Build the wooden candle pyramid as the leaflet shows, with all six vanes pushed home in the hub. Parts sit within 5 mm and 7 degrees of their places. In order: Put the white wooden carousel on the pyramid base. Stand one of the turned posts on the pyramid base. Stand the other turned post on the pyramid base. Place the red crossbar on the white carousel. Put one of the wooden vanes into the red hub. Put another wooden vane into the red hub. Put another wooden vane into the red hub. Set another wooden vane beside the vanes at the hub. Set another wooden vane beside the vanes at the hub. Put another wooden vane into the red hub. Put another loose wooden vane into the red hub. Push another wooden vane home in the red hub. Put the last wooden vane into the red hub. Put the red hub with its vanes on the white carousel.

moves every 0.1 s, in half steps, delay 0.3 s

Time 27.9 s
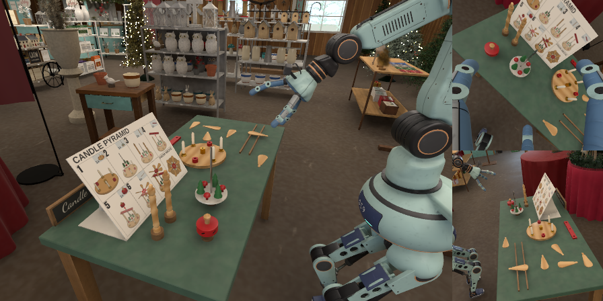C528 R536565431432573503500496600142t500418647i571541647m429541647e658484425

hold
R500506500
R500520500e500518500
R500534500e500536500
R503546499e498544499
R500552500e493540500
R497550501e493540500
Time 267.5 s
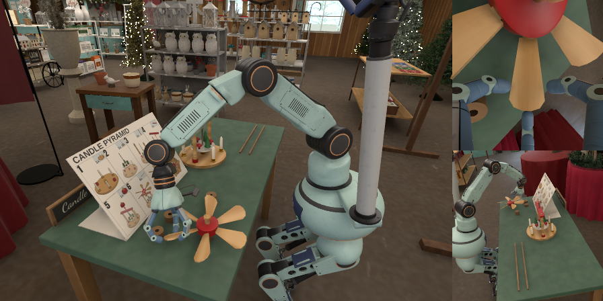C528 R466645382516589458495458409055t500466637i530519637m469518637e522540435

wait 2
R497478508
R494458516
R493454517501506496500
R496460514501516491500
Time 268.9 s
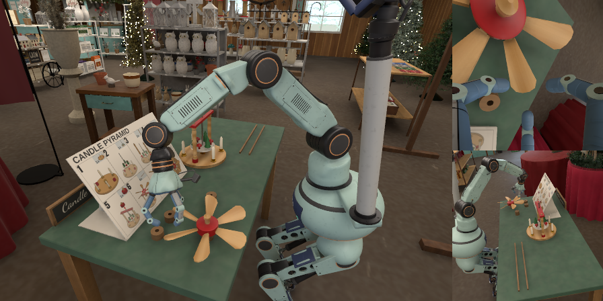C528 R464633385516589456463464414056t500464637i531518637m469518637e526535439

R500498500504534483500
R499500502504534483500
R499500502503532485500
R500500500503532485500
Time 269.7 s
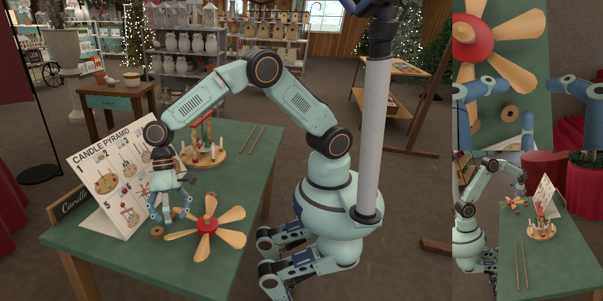C528 R464633386515588454422482440056t500464637i531518637m469518637e526534439

R500500500504532483500
R499500502504534483500
R501500503504534483500
R502500501504532483500
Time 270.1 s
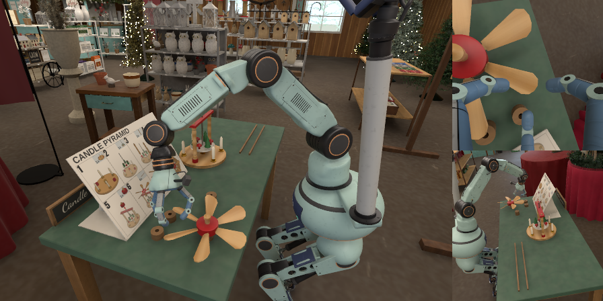C528 R464633386515587453407497464056t500464637i531518637m469518637e526534440

R500502500504532483500
R500502500504532483500
R502502501504532483500
R501504503504532483500
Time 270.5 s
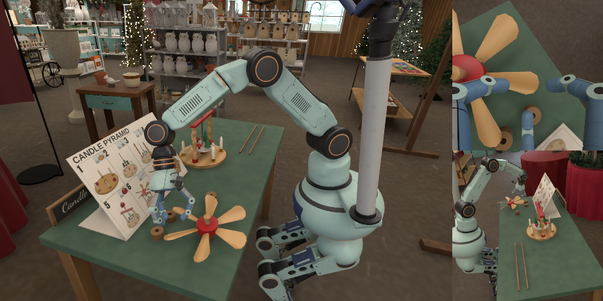C528 R464633386514587452401510488056t500464637i531518637m469518637e526534440

R499506502504532483500
R498508499503532481500
R500510500503532481500
R500514500504532483500
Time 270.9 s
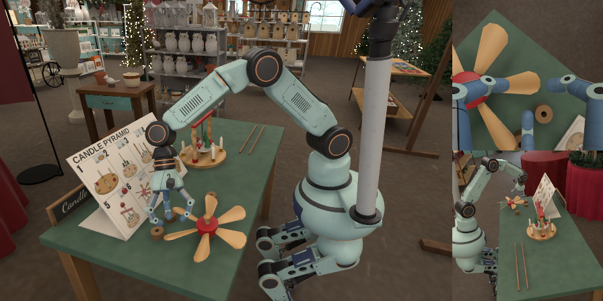C528 R464633387514587452403522513056t500464637i531518637m469518637e526534440

R501518498502526487500
R502522494502520489500
R503524488502512494500
R503524485
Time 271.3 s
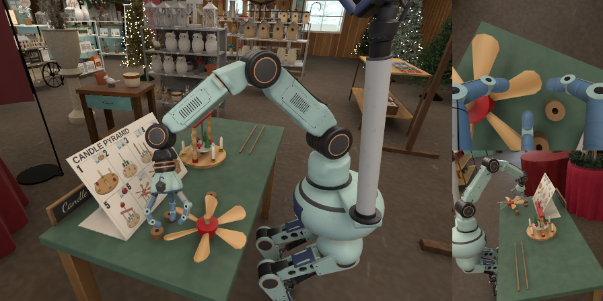C528 R464636387514586451413534536056t500464637i531518637m469518637e525535440

R504516491
R502506497
hold
hold
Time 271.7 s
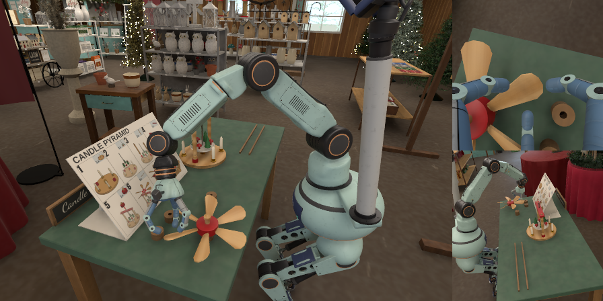C528 R465640385513586450419538545056t500464637i531518637m469518637e524537439

R496480509502498501500t500505496i495497496m505497496
R498460518502496504500t500506495
R508452517506486509500
R519458511513478513500t500501498
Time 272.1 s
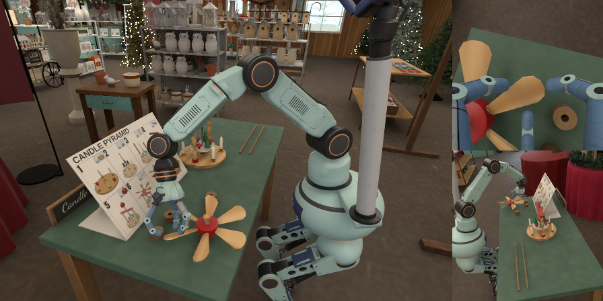C528 R465641384513586451419538545056t500464637i531518637m469518637e524537439

R527470506517474518500m501499499
R533482508517472518500t500501500
R537488510518470517500t500499502i496498498m504498498
R537490510517470514500t500503500i491495496m508495496
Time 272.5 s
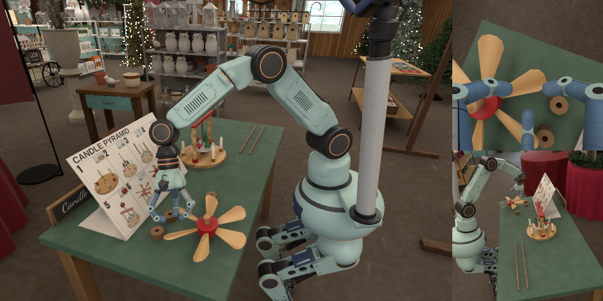C528 R467632387512590458412529537045t500469632i526515633m473515633e529531440

R537490510517470514500t500499500i498499499m502499500
R535492509518470512500t500504497i496497498m505498498
R536494507519470511500t500500499i505503502m496503502
R535496509519470511500
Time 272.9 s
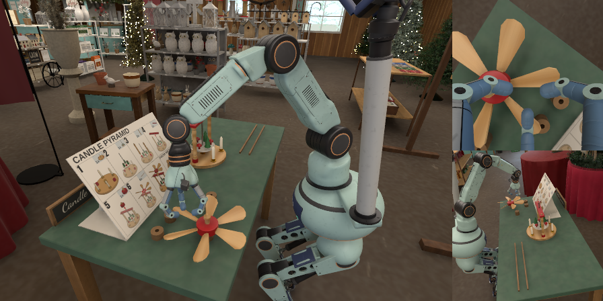C528 R474630390508595470403515521040t500469633i523513631m477513631e536525439

R537498510519468511500t500499501
R537502510519468508500i502501501
R533510508517470507500
R529520507516474506500
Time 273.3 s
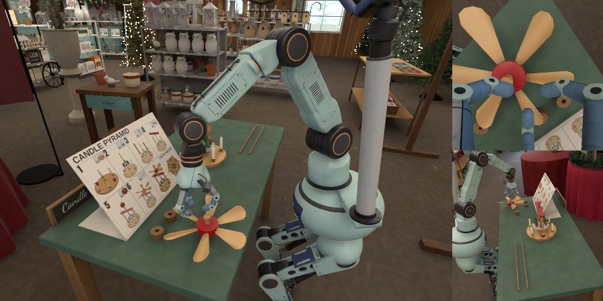C528 R483628393503599486400503497041t500471632i524514632m476514632e543520439

R518534505511484502500
R509546501
R502548501503498499500
R500540500
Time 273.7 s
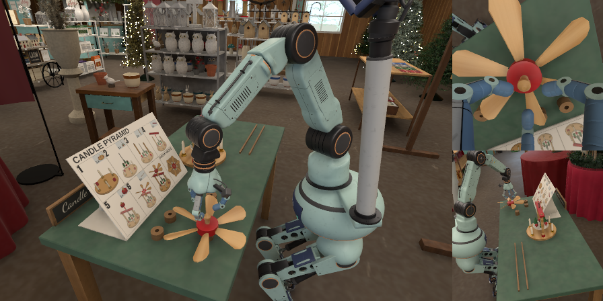C528 R489631395500600498403500476042t500471632i526515633m475515632e547518437

R500524500
hold
hold
hold
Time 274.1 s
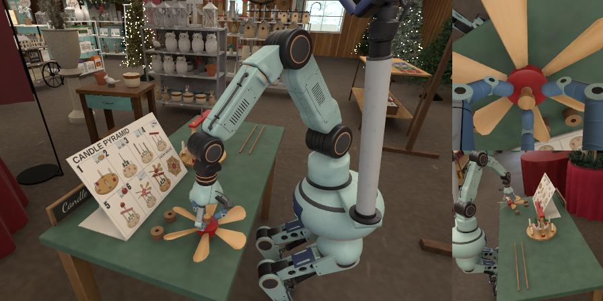C528 R490641395500600500403500475042t500471632i526515633m475515632e543521434

R502500501t500506500i496498500m504498500
R504500501
Ri496498500
R500500500t500503500i496497500m504498500
Rt500502500i496497500m503498500
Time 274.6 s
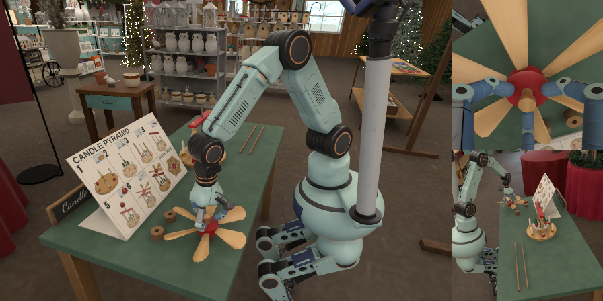C528 R490641395500600500403500475038t500473632i524514633m477514632e542521434

Rt500503500i496497500m503498500
Rt500503500i496498500m504497500
Rt500503500i495498500
Rt500503500i495498500m504498501
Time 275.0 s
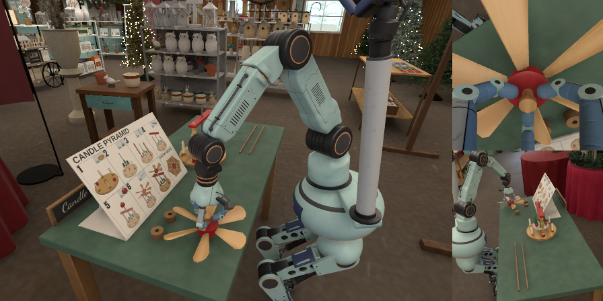C528 R490641395500600500403500475029t500478633i519511633m481512632e543521434

Rt500504500i496498500m504498500
Rt500504500i496497500m504498500
Rt500504500i500499500m500499500
Rt500506496i490494493m509494494
